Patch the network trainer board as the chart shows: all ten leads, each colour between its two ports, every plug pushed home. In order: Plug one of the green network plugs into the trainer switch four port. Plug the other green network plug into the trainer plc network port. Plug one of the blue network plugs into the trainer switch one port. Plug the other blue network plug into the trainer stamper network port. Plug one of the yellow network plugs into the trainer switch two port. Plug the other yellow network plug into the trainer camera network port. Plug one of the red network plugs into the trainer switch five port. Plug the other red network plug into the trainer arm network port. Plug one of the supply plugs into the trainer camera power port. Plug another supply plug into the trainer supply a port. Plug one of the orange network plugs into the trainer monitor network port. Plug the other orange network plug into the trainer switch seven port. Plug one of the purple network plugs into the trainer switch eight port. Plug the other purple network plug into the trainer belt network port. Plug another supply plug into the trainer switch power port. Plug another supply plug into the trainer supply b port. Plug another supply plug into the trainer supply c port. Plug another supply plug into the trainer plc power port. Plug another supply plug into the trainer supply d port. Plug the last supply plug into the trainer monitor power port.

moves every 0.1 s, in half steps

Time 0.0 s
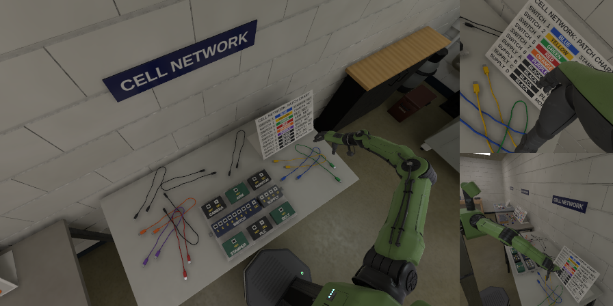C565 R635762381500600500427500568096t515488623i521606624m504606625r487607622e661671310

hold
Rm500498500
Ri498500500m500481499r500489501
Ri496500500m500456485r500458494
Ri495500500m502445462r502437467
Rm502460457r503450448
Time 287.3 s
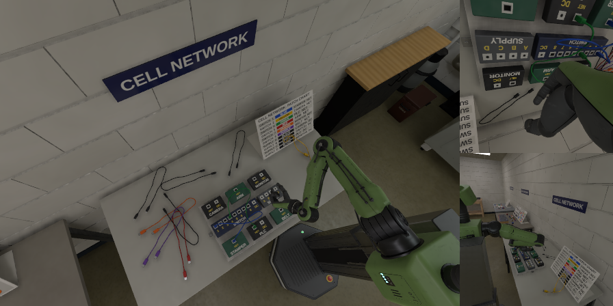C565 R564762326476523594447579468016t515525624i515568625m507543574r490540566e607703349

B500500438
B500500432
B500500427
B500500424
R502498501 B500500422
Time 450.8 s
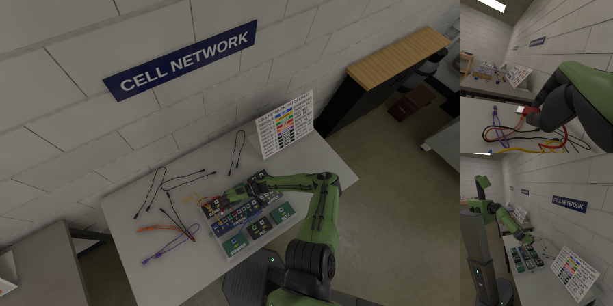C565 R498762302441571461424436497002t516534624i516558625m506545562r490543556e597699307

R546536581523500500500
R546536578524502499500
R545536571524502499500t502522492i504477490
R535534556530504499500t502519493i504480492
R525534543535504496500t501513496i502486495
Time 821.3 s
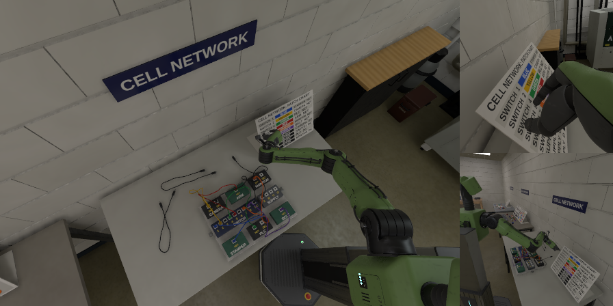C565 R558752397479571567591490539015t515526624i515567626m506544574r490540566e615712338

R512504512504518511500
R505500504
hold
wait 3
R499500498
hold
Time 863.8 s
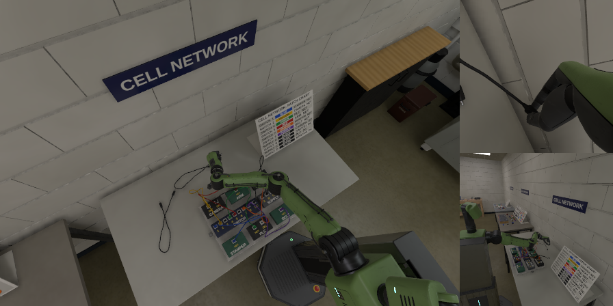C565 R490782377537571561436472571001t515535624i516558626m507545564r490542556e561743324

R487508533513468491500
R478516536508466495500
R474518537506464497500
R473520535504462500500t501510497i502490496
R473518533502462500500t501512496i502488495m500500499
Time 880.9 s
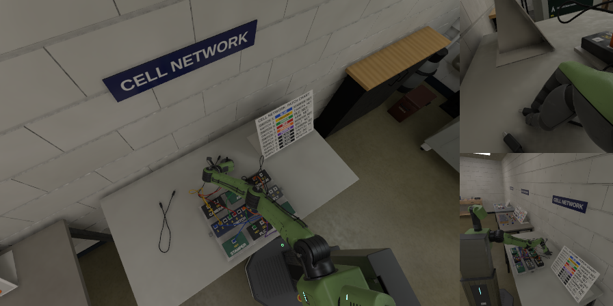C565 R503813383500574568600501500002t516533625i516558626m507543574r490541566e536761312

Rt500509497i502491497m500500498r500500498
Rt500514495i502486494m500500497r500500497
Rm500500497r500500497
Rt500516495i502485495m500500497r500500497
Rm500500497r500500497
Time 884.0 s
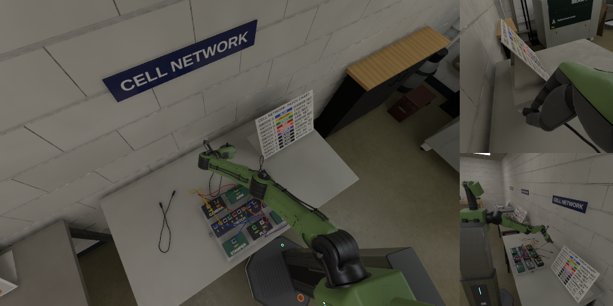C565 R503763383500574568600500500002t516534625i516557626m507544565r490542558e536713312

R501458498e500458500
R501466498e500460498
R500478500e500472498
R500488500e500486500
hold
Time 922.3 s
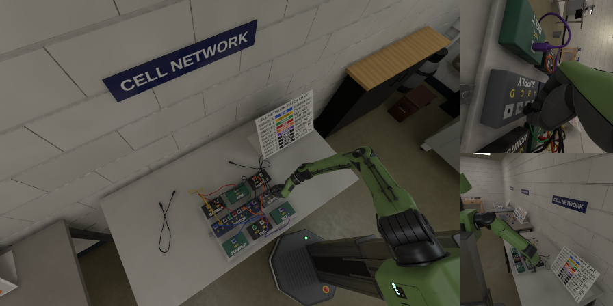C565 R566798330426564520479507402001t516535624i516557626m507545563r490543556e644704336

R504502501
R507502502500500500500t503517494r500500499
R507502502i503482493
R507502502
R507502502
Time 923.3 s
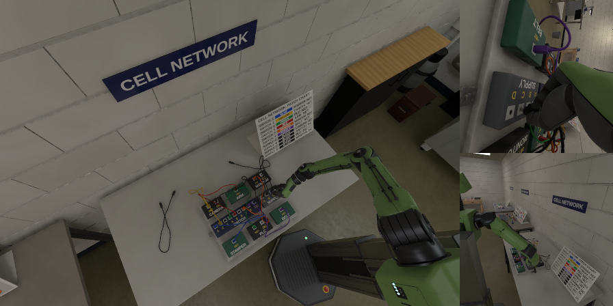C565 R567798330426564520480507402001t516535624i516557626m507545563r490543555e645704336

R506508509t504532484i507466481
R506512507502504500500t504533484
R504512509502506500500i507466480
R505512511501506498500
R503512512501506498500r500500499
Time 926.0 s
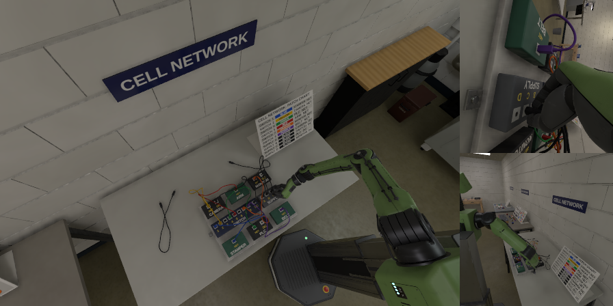C565 R568801330426564522477507403006t515533624i515561626m507545563r490543555e646706335

Ri500502499m500499504r500497506
Rm499500505r500498508
Rm499500504
Rr500500504
Rm500498504
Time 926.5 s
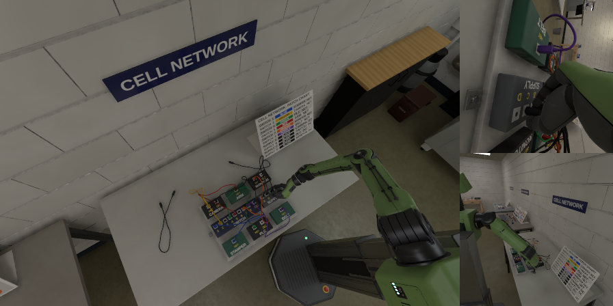C565 R568801330426564522477507403009t515530624i515564625m506544569r490540565e646706335

Rm500499504r500500502
hold
hold
R510488498495494497500m500501502
R518476498488490495500
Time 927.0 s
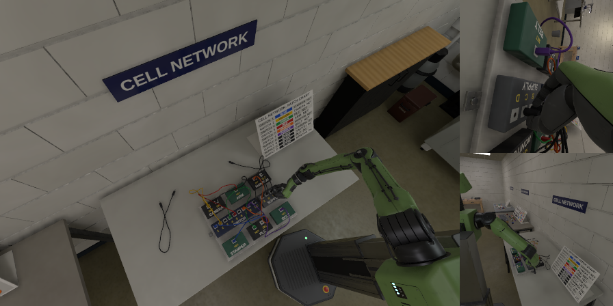C565 R569799329427565519480505402008t515530624i515564625m506543574r490540566e645704335

R516474496477494491500
R509476496468502489500
R505480497464508488500
R503482495464510488500t501496500i500504500
R501482496466510488500
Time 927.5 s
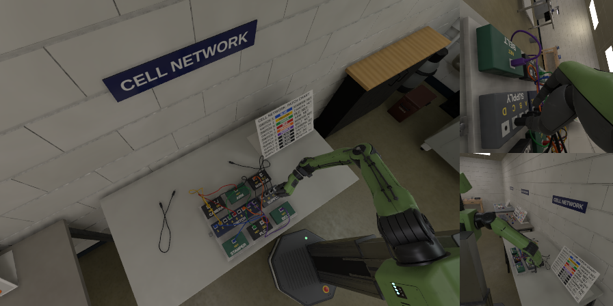C565 R571794328434575500474478406011t515528624i515566625m506544575r490540566e643700338

R501480498466508488500
R501480498466508486500
R501480496466508486500
R501480498466508486500
R503480497467508486500
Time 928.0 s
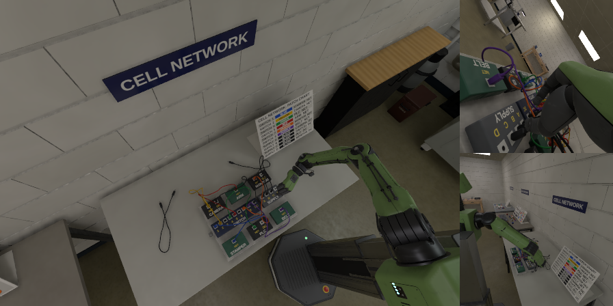C565 R572788326444580480463454420014t515526624i516568625m506544575r490540566e641701338

R503478497467506486500
R504476499467506484500
R504474499466504482500
R504472501466504482500
R505472503466502482500
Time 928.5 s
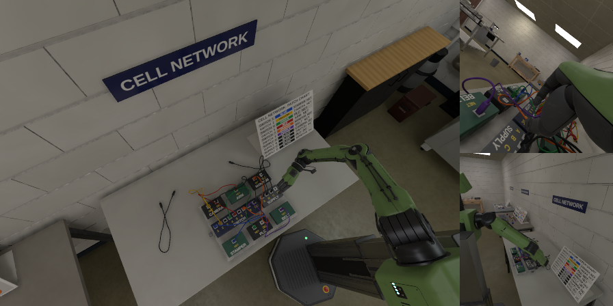C565 R574781326456579457450438439014t515526624i516568625m506544575r490540566e639701338

R503470503468502481500
R499466504470500479500
R498462509471500476500
R488456518477500473500
R472450530482500470500
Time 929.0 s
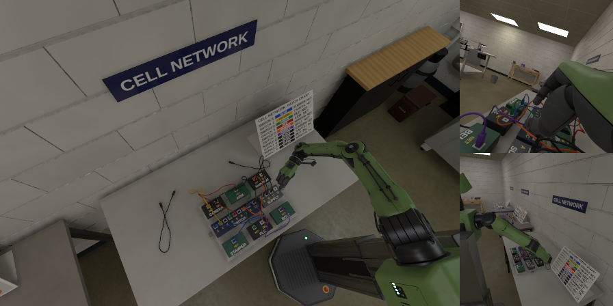C565 R573771328473573437436438455014t515526624i516568625m506544575r490540566e634699340

R456448540487502466500
R443450552491508465500
R436454557498514468500
R435458560502518468500
R434464558503524472500
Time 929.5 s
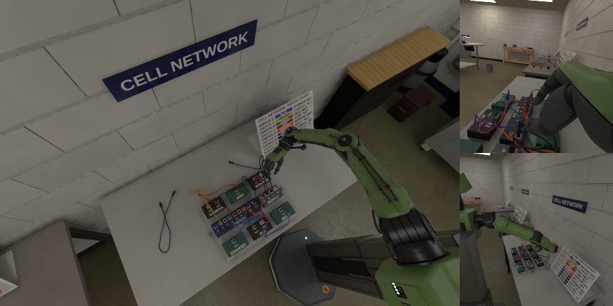C565 R557758343489576436415460467014t515526624i516568625m506544575r490540566e622689344

R436472556504528476500
R439480553507530480500
R442484550508532482500
R447490544506534484500
R450496539507536486500
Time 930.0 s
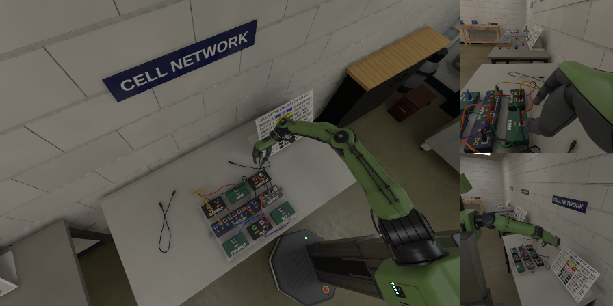C565 R542753357486582444403478492014t515526624i516568625m506544575r490540566e615683346

R456502536507536486500
R457504534505536488500
R458508531504536491500
R460508529504536491500
R462508528504538493500
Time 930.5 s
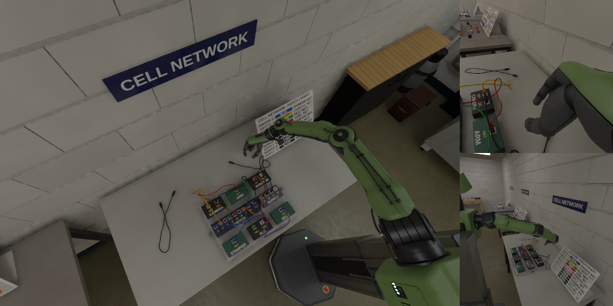C565 R530755366477586454404488525014t515526624i516568625m506544575r490540566e612679346

R463506526505538495500
R465506523505538495500
R469506522505538497500
R472506520504538499500
R475506517504536501500
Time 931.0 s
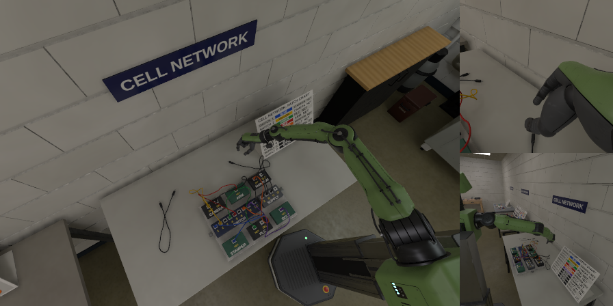C565 R521757372465588467419490557014t515526624i516568625m506544575r490540566e610677346

R479506514505536503500
R484506508505538503500
R489504505503538505500
R494504501502538508500
R500504498502538508500
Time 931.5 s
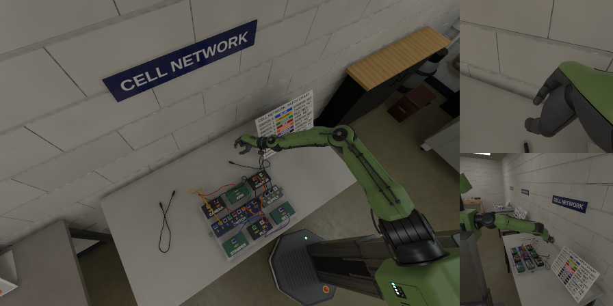C565 R517758375452586484444485582014t515526624i516568625m506544575r490540566e610677346

R501500498502536510500
R503498497503536512500
R505498495501536512500
R509498494499536513500
R507496496499536513500
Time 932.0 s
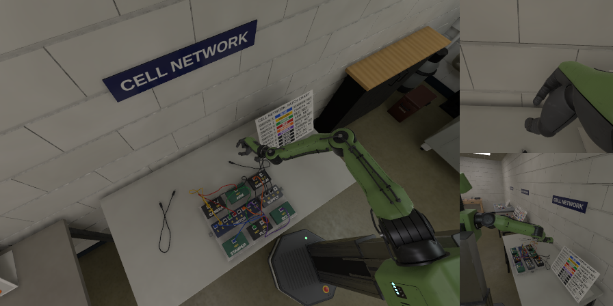C565 R518757375441581503477480595014t515526624i516568625m506544575r490540566e613682345

R505496497499534513500
R505498495497534511500
R503498495495536512500
R501498498494536510500
R500498498494536510500
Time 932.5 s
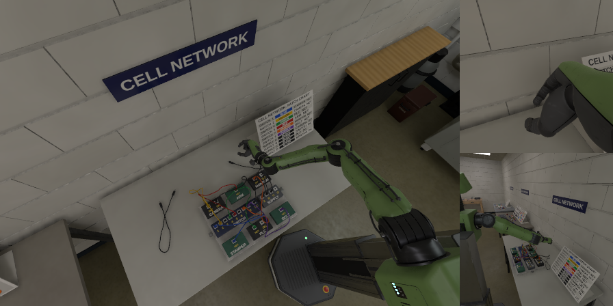C565 R519757374437575521512483598014t515526624i516568625m506544575r490540566e614696341

R501498496492536508500
R500500494491536506500
R500500494491534504500
R501500496495520503500
R500498498498506500500
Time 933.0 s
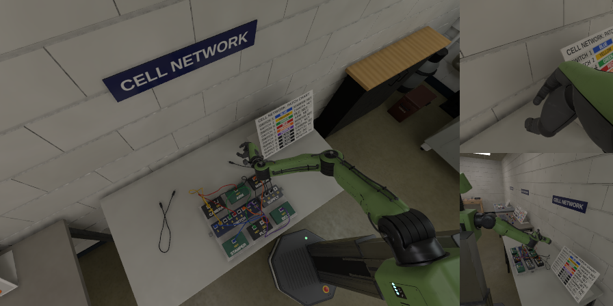C565 R519757373440574532538491592014t515526624i516568625m506544575r490540566e609706334

hold
R502498500500500500500
hold
R500500500
R500506500
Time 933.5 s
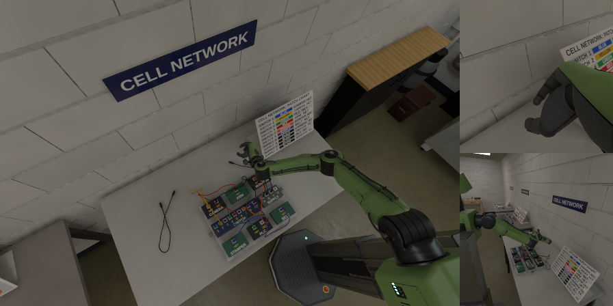C565 R519757374440574532538491592014t515526624i516568625m506544575r490540566e609706334

R500516500e500516500
R500528500e500530500
R500540498e500542500
R498548499e500546498
R498554499e499550496
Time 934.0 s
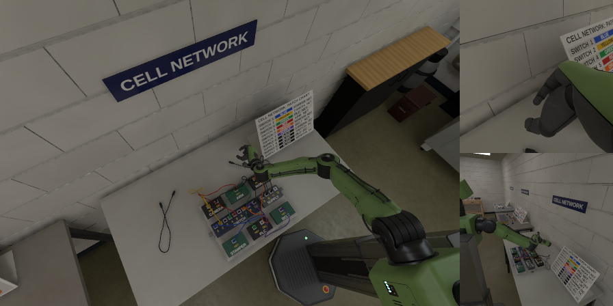C565 R519767374440574532538491592014t515526624i516568625m506544575r490540566e609715334

R500552500e500548498
R500548500e500546498
R500544498e500544500
R500546498e500546498
R500546498e500544500
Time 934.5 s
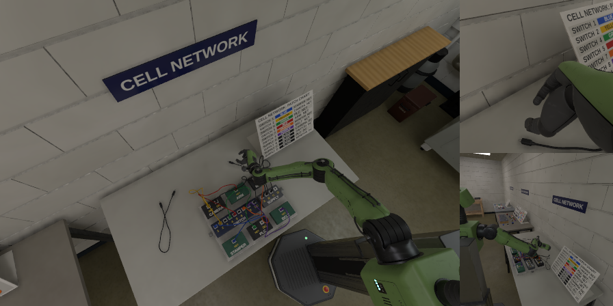C565 R519780374441574531538491592014t515526624i516568625m506544575r490540566e609728334

R500548500e500546498
R500544500e500544500
R500544498e500544500
R500546498e500546498
R500546498e500546498
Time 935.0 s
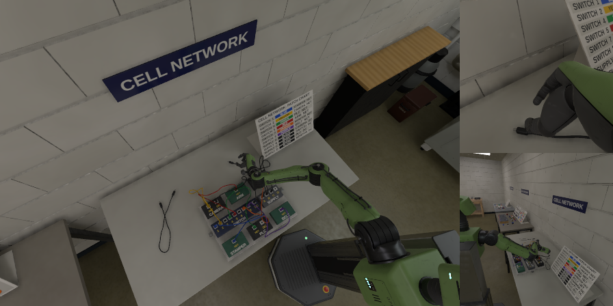C565 R519793374441574531538491592014t515526624i516568625m506544575r490540566e609740334

R498546500e500544500
R498540500e500542500
R500532498e499538502
R500520498e500526502
hold
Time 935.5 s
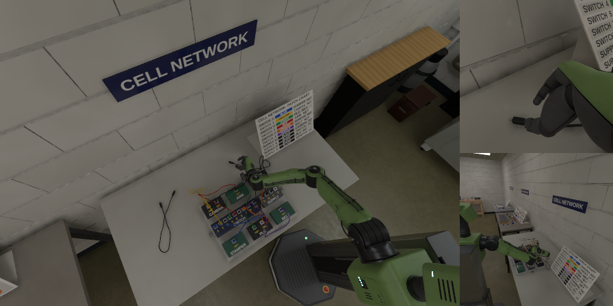C565 R519801374440574532538491592014t515526624i516568625m506544575r490540566e609751334

hold
hold
hold
hold
R492510508496500501500
R484518517494500501500
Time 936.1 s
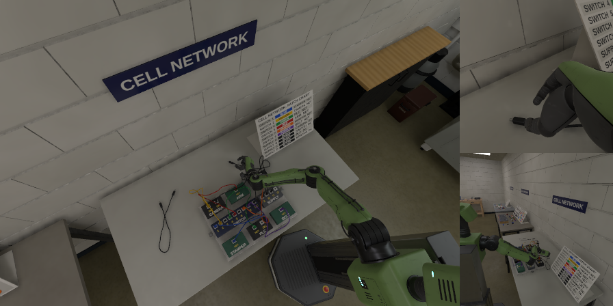C565 R518802374440574531538492592014t515526624i516568625m506544575r490540566e609751333

R478522518493498504500
R477526516493498504500
R481524515492498502500
R486524510494498500500
R489520507496498499500
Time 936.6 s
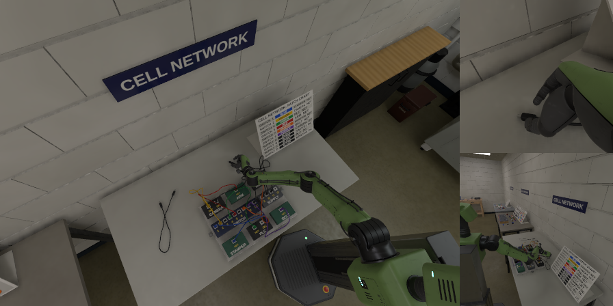C565 R513809378439575525537498593014t515526624i516568625m506544575r490540566e603756329

R493518504496498499500
R494516501498498499500
R498512500498498499500
R500506500
hold
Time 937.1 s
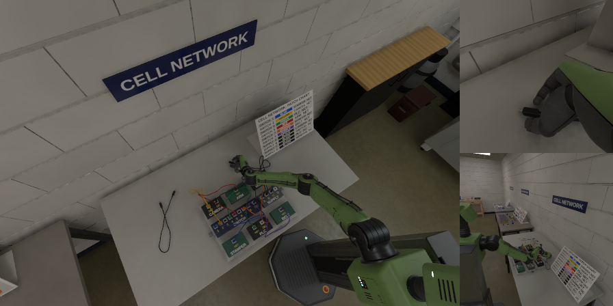C565 R511813379439576522535500594014t516526624i516568625m506544575r490540566e601757326

hold
Rt500504500i500496500
R500500500
Ri500495500
Rt499503500i500495500
Ri500495500
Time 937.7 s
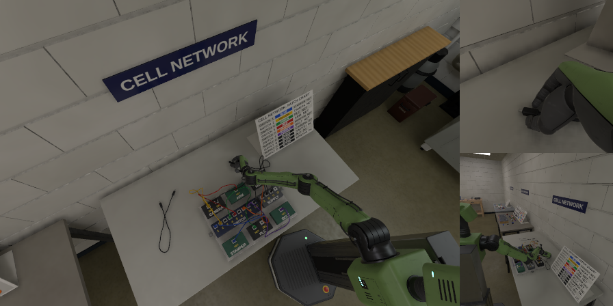C565 R511813379439576523535500594007t516531624i516562626m506544575r490540566e601757326

Rt499503500i500495500
Rt499503500i500495500
Rt500503500i501495500
Rt499502500i500497500
Rt500504499i501494498m500500499r500500499
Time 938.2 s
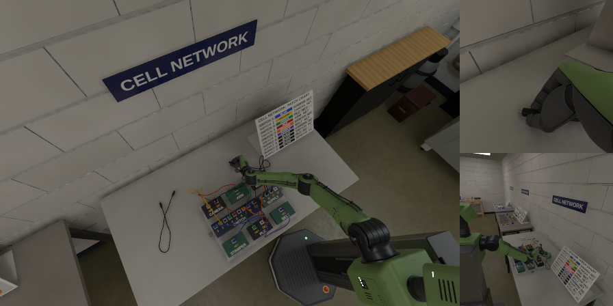C565 R511813379439576522535501594003t515533624i516557626m506544575r490540566e601757326

Rt500509497i501490496m500500497r500500497
Rt501511496i502489495
Rt500507498i501494498m500500497r500500497
Rt500506498i501496498m500500497r500500497
Rm500500497
